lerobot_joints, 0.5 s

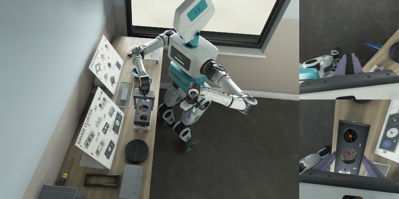R joints 89 -3 -85 66 -93 94 18, 486 69 81, 1 0 -100, 77 -63 1, 104. L joints 115 78 -99 127 103 -99 -35, 335 330 152, 0 0 -100, 100 10 0, 23. Torso joints 350. Base. Camera 1000 841 1225, -39 -53 -75, -83 56 3
{"right_j1.pos": 89.0, "right_j2.pos": -3.3, "right_j3.pos": -85.3, "right_j4.pos": 66.2, "right_j5.pos": -93.5, "right_j6.pos": 93.8, "right_j7.pos": 18.5, "right_grip.pos": 81, "left_j1.pos": 115.3, "left_j2.pos": 78.2, "left_j3.pos": -99.2, "left_j4.pos": 126.7, "left_j5.pos": 103.3, "left_j6.pos": -99.4, "left_j7.pos": -35.2, "left_grip.pos": 18, "t1.pos": 350.4, "forward.pos": 0.0, "left.pos": 0.0, "turn_left.pos": 0.0}

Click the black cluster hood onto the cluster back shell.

{"right_j1.pos": 88.1, "right_j2.pos": -3.0, "right_j3.pos": -85.8, "right_j4.pos": 66.7, "right_j5.pos": -94.0, "right_j6.pos": 93.0, "right_j7.pos": 19.2, "right_grip.pos": 73, "left_j1.pos": 115.3, "left_j2.pos": 78.2, "left_j3.pos": -99.2, "left_j4.pos": 126.6, "left_j5.pos": 103.3, "left_j6.pos": -99.4, "left_j7.pos": -35.2, "left_grip.pos": 18, "t1.pos": 350.5, "forward.pos": 0.0, "left.pos": 0.0, "turn_left.pos": 0.0}
